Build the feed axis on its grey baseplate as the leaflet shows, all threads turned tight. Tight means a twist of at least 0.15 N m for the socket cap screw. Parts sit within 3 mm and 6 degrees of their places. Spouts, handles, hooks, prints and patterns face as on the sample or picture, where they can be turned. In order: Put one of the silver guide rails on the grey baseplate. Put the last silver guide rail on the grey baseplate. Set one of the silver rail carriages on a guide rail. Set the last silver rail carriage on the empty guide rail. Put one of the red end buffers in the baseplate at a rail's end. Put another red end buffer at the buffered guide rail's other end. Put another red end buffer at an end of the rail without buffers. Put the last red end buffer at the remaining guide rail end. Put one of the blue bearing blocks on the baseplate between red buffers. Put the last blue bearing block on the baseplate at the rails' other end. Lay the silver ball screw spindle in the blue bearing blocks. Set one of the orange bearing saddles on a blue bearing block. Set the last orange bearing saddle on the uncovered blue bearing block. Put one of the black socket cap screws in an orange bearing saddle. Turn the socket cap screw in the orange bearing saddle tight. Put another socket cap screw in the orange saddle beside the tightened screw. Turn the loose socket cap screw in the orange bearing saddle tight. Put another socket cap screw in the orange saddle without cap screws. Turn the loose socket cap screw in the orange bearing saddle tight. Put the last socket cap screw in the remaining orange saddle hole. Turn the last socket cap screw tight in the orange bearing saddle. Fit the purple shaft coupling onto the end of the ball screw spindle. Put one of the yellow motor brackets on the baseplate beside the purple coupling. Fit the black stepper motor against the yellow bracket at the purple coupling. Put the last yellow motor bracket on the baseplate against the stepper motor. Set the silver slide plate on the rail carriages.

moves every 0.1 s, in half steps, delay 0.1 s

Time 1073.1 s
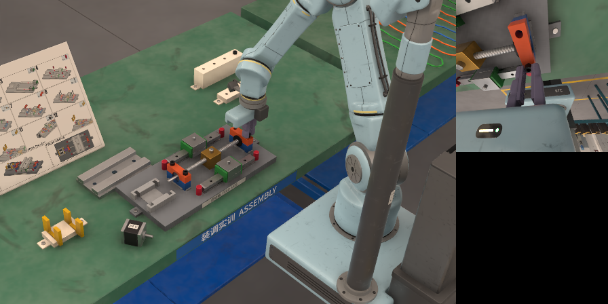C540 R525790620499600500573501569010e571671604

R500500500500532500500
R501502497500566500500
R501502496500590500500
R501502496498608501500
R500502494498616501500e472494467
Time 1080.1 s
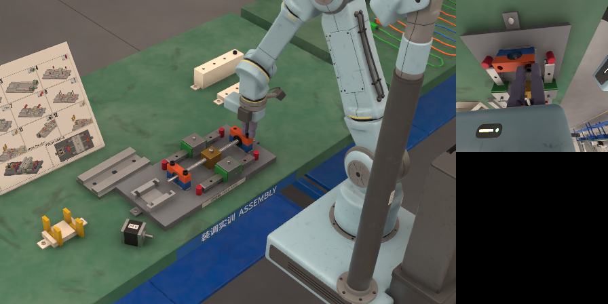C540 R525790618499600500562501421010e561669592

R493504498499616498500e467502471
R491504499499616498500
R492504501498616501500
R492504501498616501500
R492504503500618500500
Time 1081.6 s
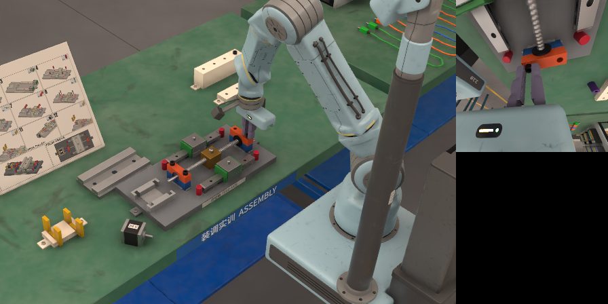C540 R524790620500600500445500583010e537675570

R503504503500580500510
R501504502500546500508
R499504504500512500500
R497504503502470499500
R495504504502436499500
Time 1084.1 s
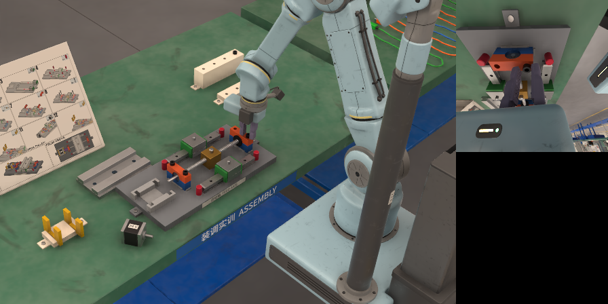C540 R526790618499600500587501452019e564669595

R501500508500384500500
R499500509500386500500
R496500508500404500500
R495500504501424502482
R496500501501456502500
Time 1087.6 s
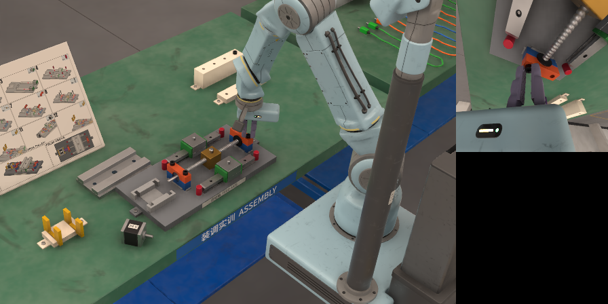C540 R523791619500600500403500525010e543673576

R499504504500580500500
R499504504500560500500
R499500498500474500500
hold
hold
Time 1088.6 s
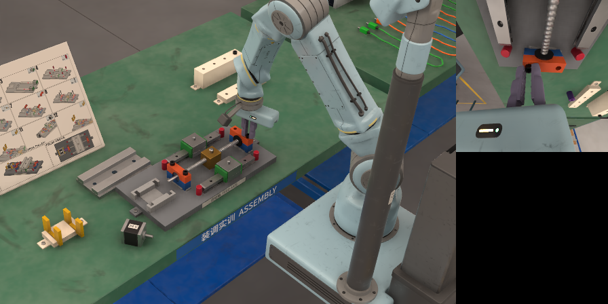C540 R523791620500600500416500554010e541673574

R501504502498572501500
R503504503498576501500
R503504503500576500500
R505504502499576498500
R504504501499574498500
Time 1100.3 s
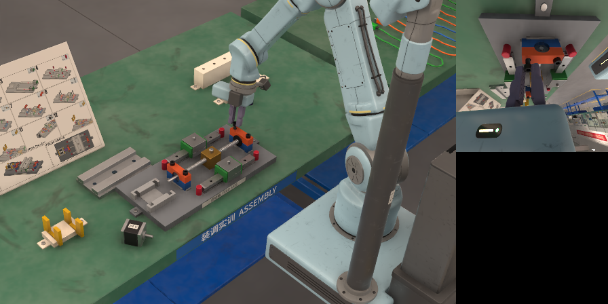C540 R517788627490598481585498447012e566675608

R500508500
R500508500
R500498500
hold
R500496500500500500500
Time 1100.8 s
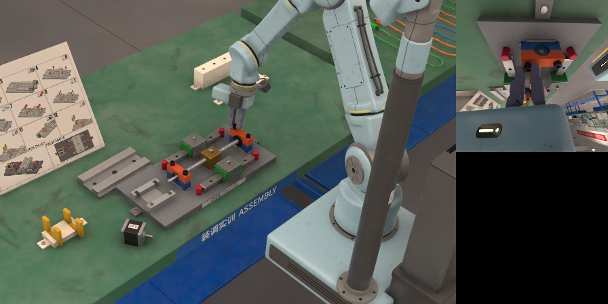C540 R517789627490598481585498447011e566675608

hold
hold
R500500500
R500502500500500500510
R500500500500500500507
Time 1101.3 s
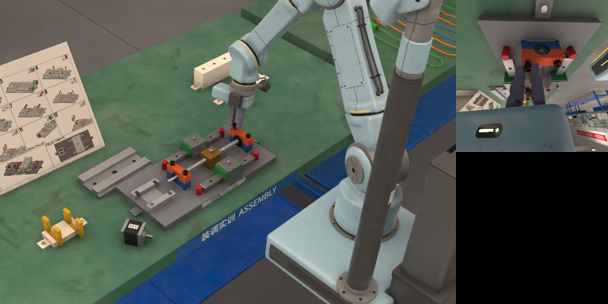C540 R517789627490598481585498447014e566675608

R502500499502488499500
R504500501506460498500
R505502502510432499500
R504502505515412499500
R503502508517402500500
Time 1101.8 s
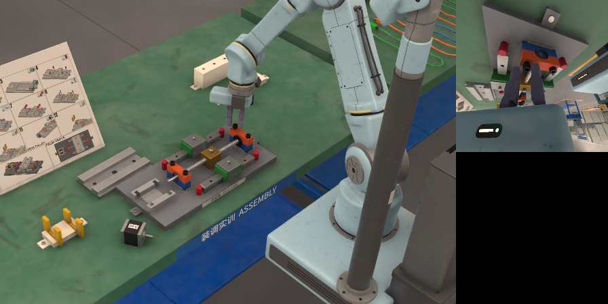C540 R518789627499599486600500492019e565676609

R499502509517398505500
R498502507515406506500
R498500505511420507500
R495500504506442506481
R496500501503474503500
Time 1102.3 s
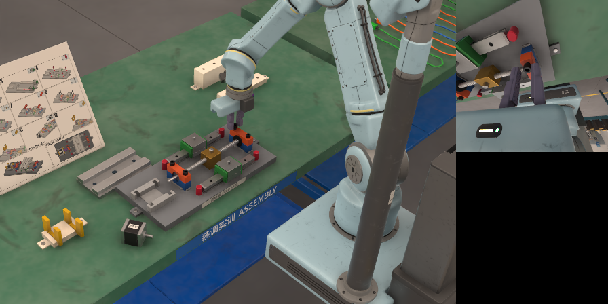C540 R517789629499600499575501566016e567676610

R497500497
hold
hold
hold
hold
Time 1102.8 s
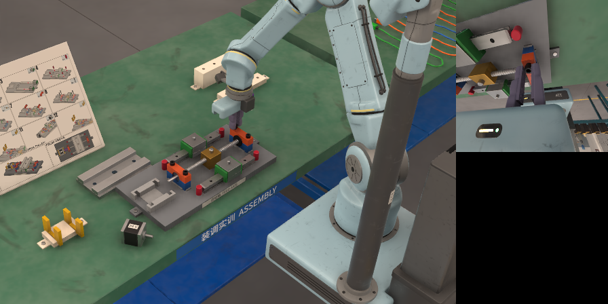C540 R517789628499600499573501568011e567675610

R501500497500532500500
R501502496500566500500
R501502496500592500500
R502502493498608501500e472492467
R500504494498618501500
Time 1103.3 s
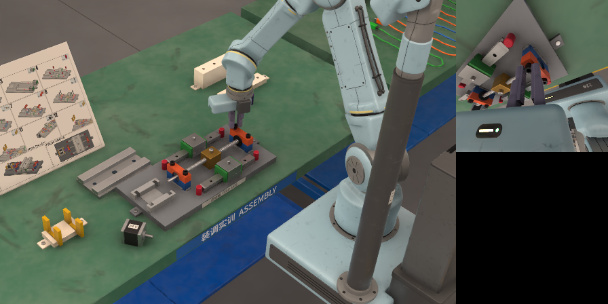C540 R517789628498600499599502510010e563674604

R499504492499618498500
R497504492499616498500
R495504493499618498500
R495504493498618501500
R494504496498618501500
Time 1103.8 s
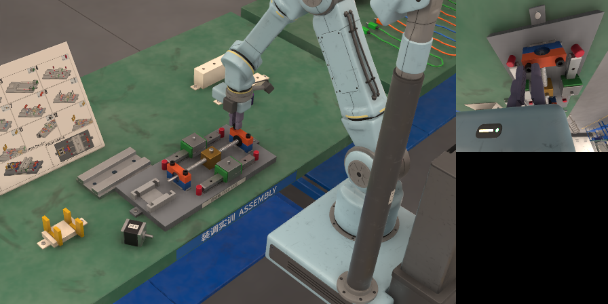C540 R517789626499600500553501415010e556672596

R492504496497618499500
R493504498497616499500
R493504498500618500500
R492504501499616498500e464508468
R494504500497614499500e462510471
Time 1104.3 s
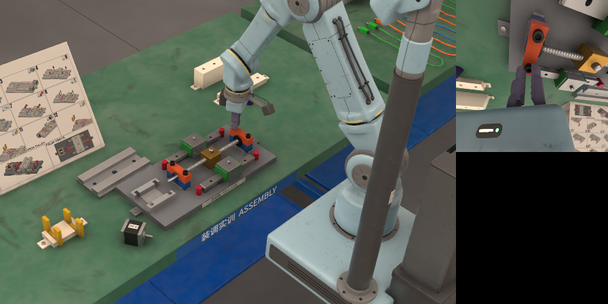C540 R516790626499600500457500410010e550673590

R494504502498618501500
R495504504498618501500
R495504504498616501500
R498504505498618501500
R498504505498616501500
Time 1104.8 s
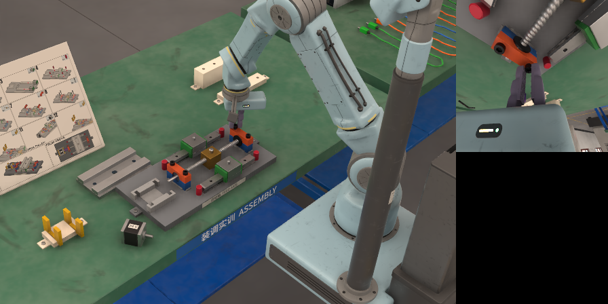C540 R515790628500600501400500509010e540676580

R499504504498618501500e457522468
R501504504498614501500
R501504504498616501500
R503504503498616501500
R503504501498600501500
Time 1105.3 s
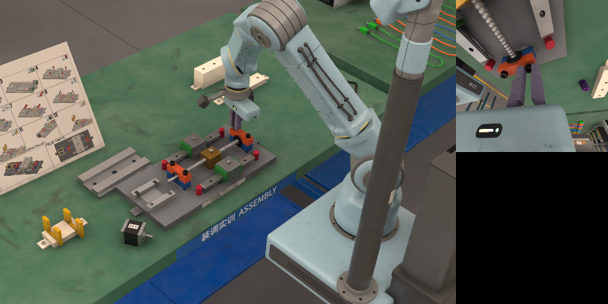C540 R516790629500600500463500593010e529681571

R503504501500582500510
R501504502500548500508
R500504500500510500500
R498504501498470501500
R494504502500436500500
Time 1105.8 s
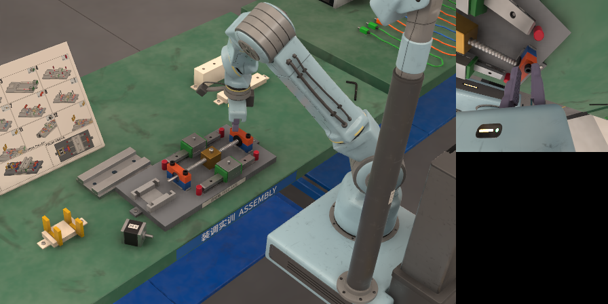C540 R516790629500600500491500600019e526683569

R492504503500408500500
R491504499500390500500
R494500496500382500500
R495498493501384502500
R495498493501386502500
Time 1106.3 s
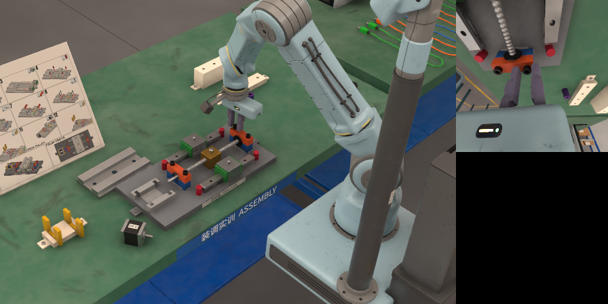C540 R514790628499600500411500546019e536678578

R499498492503384501500
R500500489502384499500
R501500491500386500500
R502500493500384500500
R506498494501386502500e528492520
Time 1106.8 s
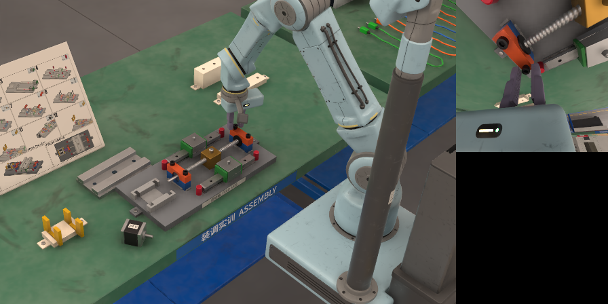C540 R514790626499600499413499450019e544674585

R507500495501384502500e529492522
R508500497503386501500
R508500499503384501500
R508500499500386500500
R509500501500386500500
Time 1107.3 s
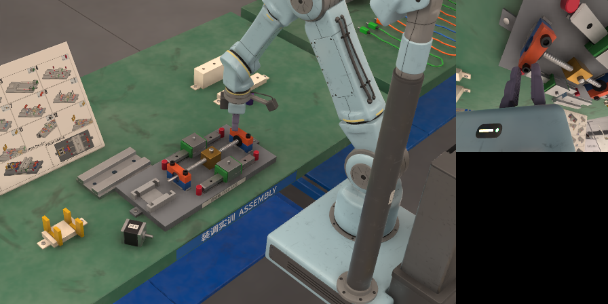C540 R516790625499600500507500400019e552673591

R508500504501386502500
R508500504501386502500
R506500506501384502500
R505500507503386501500
R503500509502386499500
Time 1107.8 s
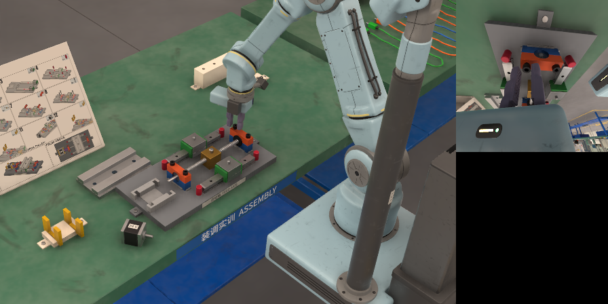C540 R518790627498600499596501472019e562673601

R499500509500384500500
R499500509500388500500
R498500507500402500500
R495500504500422500482
R496500499500456500500
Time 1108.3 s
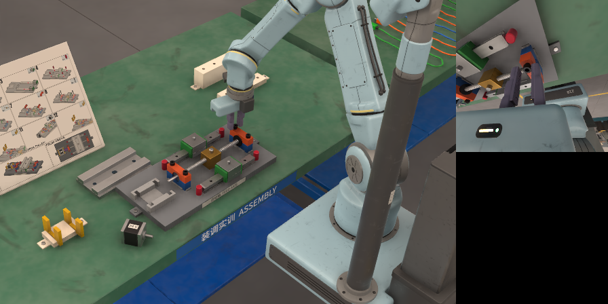C540 R517789629499600499577501564015e567675610

hold
R499502498
hold
hold
R501502497500532500500e489494487
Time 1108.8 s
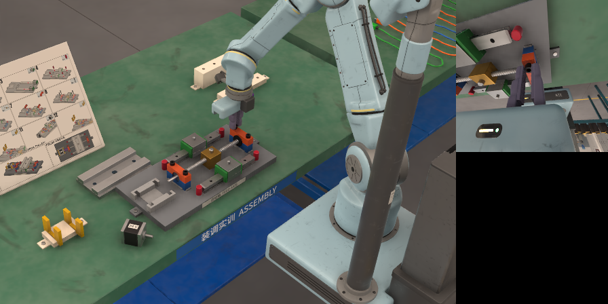C540 R517789628499600499573501568010e568676610

R503502497500566500500
R502502495498592501500
R502502493498608501500
R500502494499618498500
R499502492499620498500
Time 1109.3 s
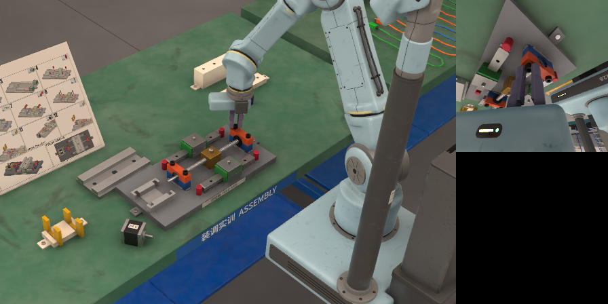C540 R517790627499600499599501489010e562673603

R497502492499620498500
R495502493499618498500e467498465
R496502495498616501500e467498467
R494502496498620501500
R494502496497620499500
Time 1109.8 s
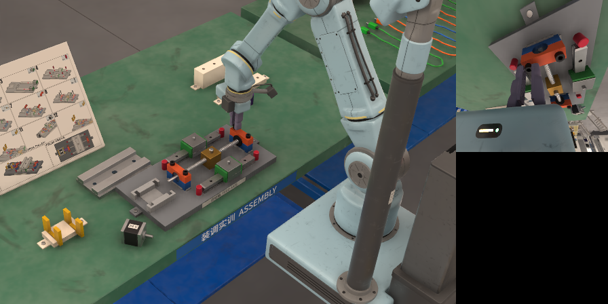C540 R517790626499600500532500405010e554672594

R493502498499616498500
R493504498499616498500
R494504500498616501500
R494504502498616501500
R494504502497620499500
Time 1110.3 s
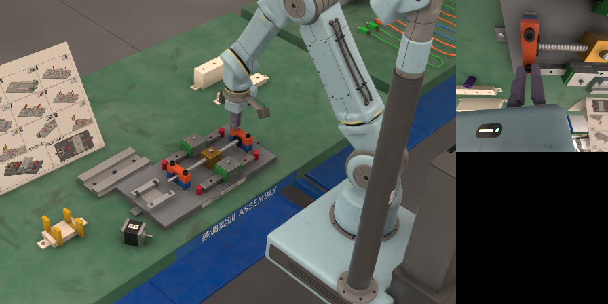C540 R515790627499600500439500421010e548673588

R495504504497620499500
R495504504498618501500e462514469
R497504503498616501500
R498504505498618501500
R499504504498618501500
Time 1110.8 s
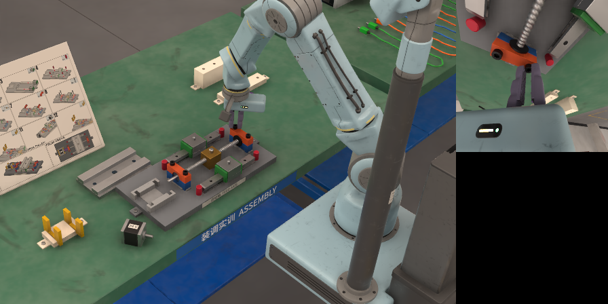C540 R515790628500600500402500520010e539676580

R501504504498618501500
R501504504498620501500
R503504501498614501500
R503504501498598501500e459530468
R503504501498580501510
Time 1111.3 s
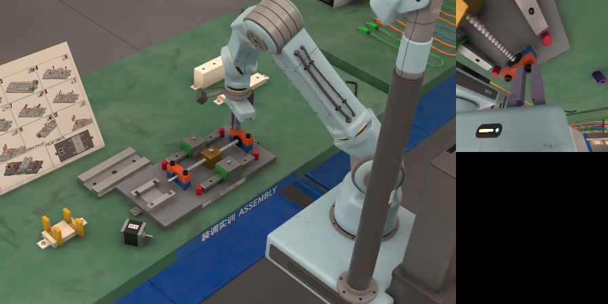C540 R516790629500600500472500596010e529681572

R501504502500548500508
R499504503500510500500
R496504501500470500500
R494504502500436500500
R492504501500410500500
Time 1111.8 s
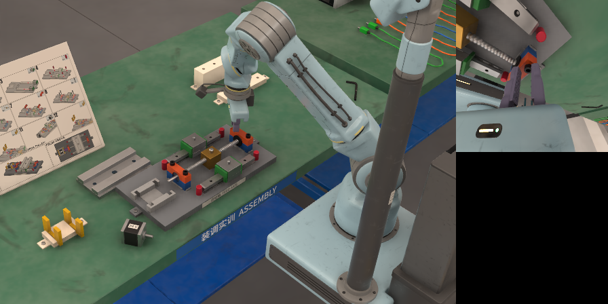C540 R516790629500600500477500597019e527683570

R491504499501390502500
R494498496501386502500
R495496493503382501500
R495500493503384501500
R497500492500384500500
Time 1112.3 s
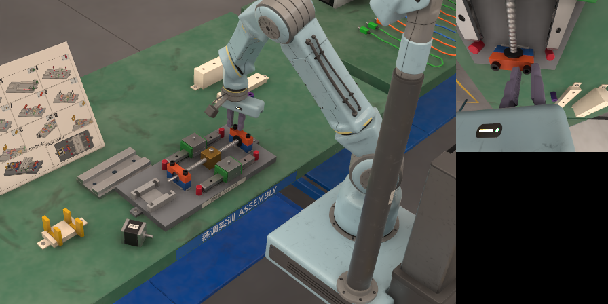C540 R514790628499600500403499525019e538677579

R501498491500384500500
R501498491501384502500
R504500492501384502500
R504500494503386501500
R506500494503384501500
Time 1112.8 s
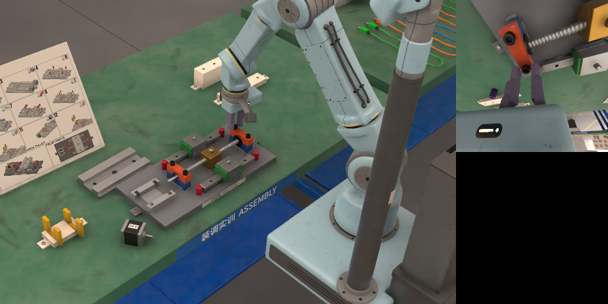C540 R514790626499600499427499431019e545674586

R509500495502386499500
R508500499500384500500
R509500501501386502500
R510500503501386502500
R508500504503386501500
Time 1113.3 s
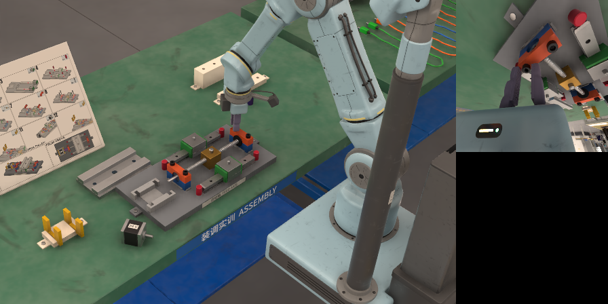C540 R516790625499600499528500404019e554673594

R506500504503384501500
R506500506500384500500e524502526
R505500507500384500500
R503500508500384500500
R501500510501386502500
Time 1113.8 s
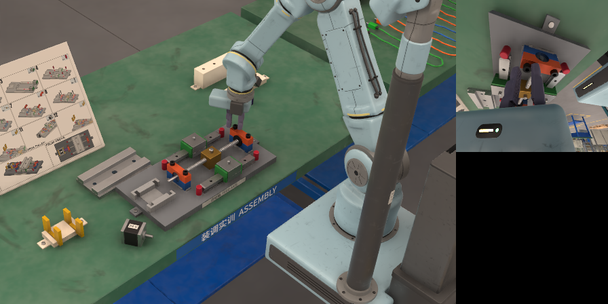C540 R518790627499600499600501495019e563673603

R499500509501390502500
R498500505500402500500
R495500504502420499482
R496500501500456500500
R497500499
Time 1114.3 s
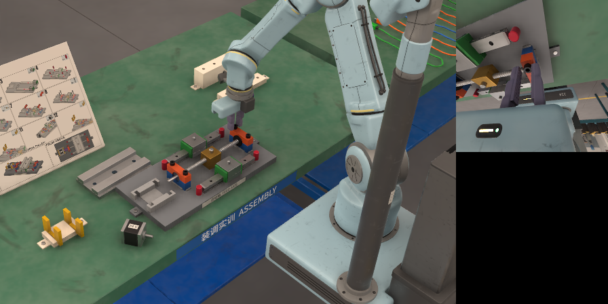C540 R517790628499600499574502568012e567676610

R499502498500500500500
hold
hold
hold
hold
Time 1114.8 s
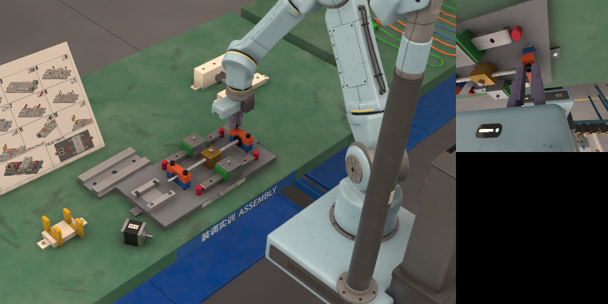C540 R517790628498600499573502568010e567676610

R501502497500532500500
R501502497500566500500
R502502495499592498500
R501502496499608498500
R500502494500614500500
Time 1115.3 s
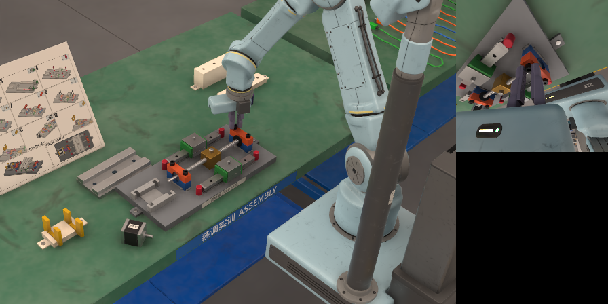C540 R517790628499600499599501510010e564674605

R500502494500618500500e469492464
R498502494498614501500
R496502495497618499500
R496502495499614498500
R494502496499616498500
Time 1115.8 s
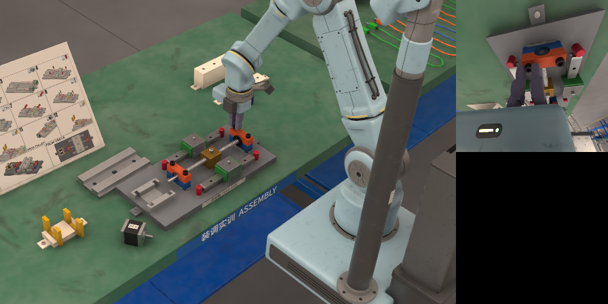C540 R517790626499600500552500415010e556673596

R494502496499616498500
R493502498498618501500
R493502498498616501500
R494502500497618499500e464508468
R494502502497616499500
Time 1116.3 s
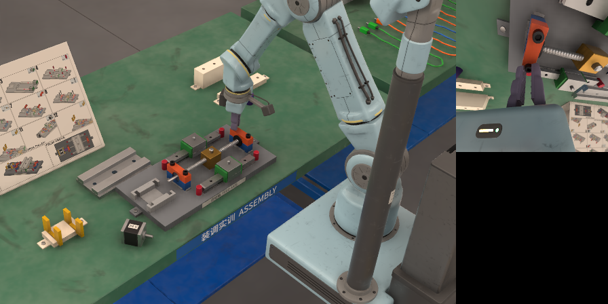C540 R515790626499600500447500415010e548673588

R494504502497616499500
R495504504497616499500
R497504503497614499500
R497504503498616501500
R499504503498614501500
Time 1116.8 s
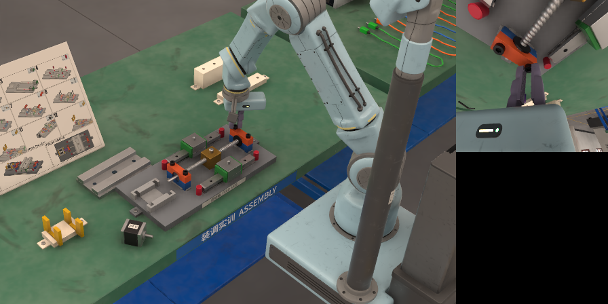C540 R515790628500600500400500500010e541675582

R499504503498614501500e459520468
R501504504497618499500
R501504502497618499500
R503504501498612501500
R503504501500600500500
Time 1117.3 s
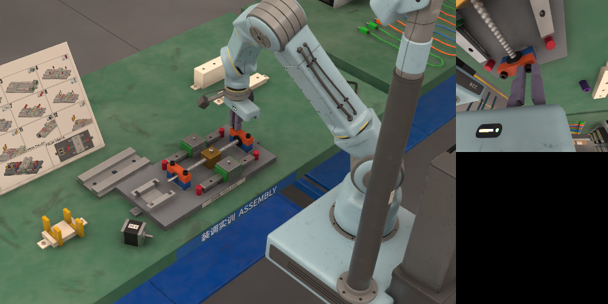C540 R516790629500600500464500593010e529682572

R502504499500578500510
R500504500500544500508
R499504503500510500500
R496504501500468500500
R494504502500434500500
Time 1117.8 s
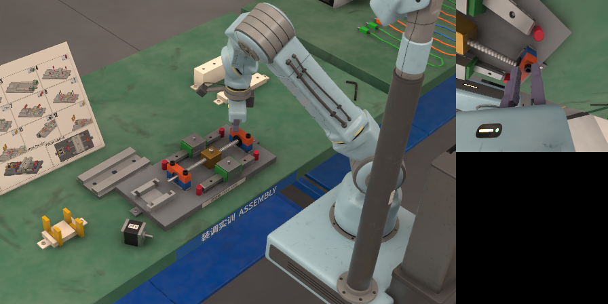C540 R516790629500600501497499600019e525685568

R492504501500406500500
R491504499500390500500
R494498496501382502500
R495498493501382502500
R497500492500386500500
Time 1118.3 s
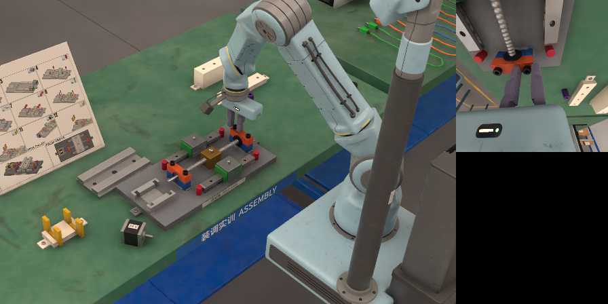C540 R514790629499600500416499554019e534679577

R497500492500386500500
R499498492501386502500
R501498491503384501500
R504500492503386501500
R506500494500384500500
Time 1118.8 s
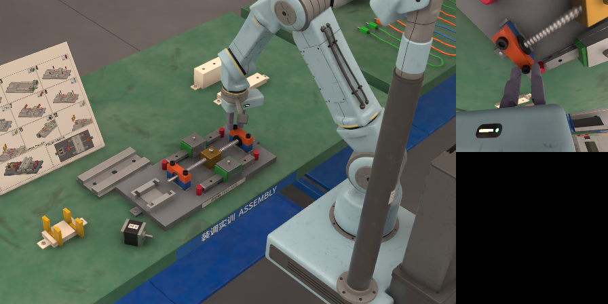C540 R514790626499600500413499450019e544675585

R507500495500384500500
R507500495501386502500e526494521
R508500497501384502500
R509500501503386501500
R510500503503384501500
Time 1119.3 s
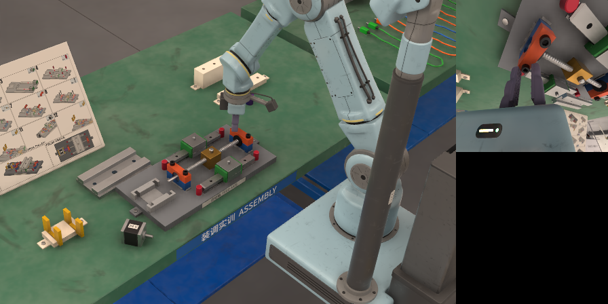C540 R516790625499600499506499400019e552673592

R510498503501384502500
R508500504500384500500
R506500506500382500500
R503500508501386502500
R503500509501386502500
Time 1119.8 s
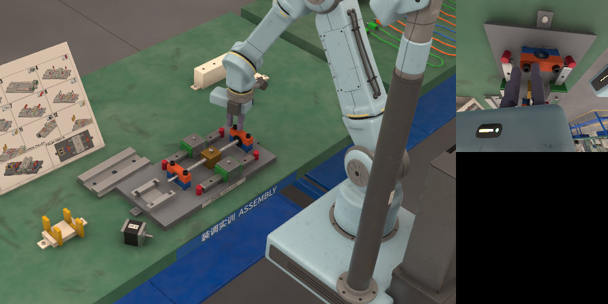C540 R518790626499600499592501462019e560673600

R501500508503384501500
R499500509501388502500
R496500508500400500500
R495500504500422500482
R496502499500456500500
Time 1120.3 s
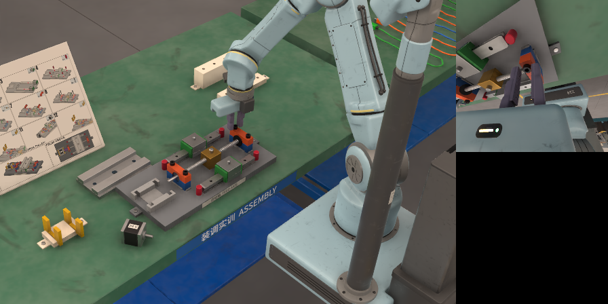C540 R517790628498600499577502563018e568676610

R497502499
hold
hold
hold
hold
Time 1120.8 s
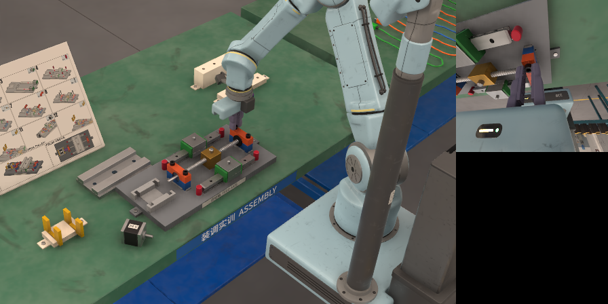C540 R517790628498600499573502568010e568676610

R501500497500532500500
R501502497500566500500
R501502496500592500500
R501502496499608498500e471490466
R500502494499614498500
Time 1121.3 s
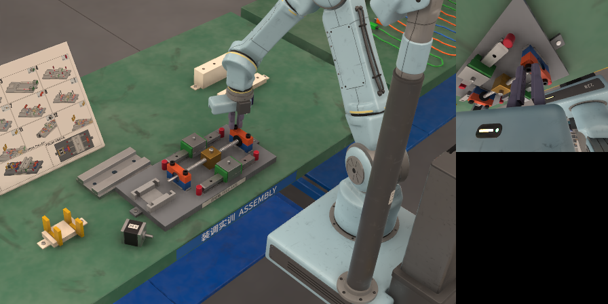C540 R517790628498600499598502520010e565675607

R498502494500616500500
R498502494500616500500
R496502495499614498500
R496502495499618498500
R494502496500618500500
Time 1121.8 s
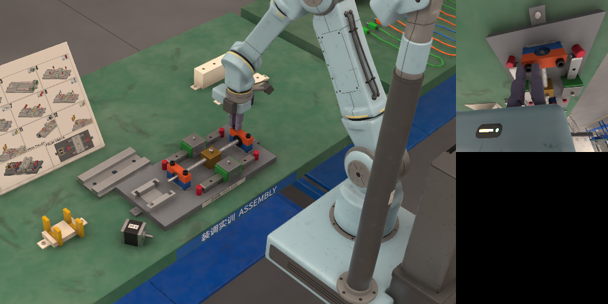C540 R517790626499600500553500415010e556673597

R495502498498616501500e466500469
R493502498497616499500
R493502498497618499500
R494502500497614499500
R494502502497616499500
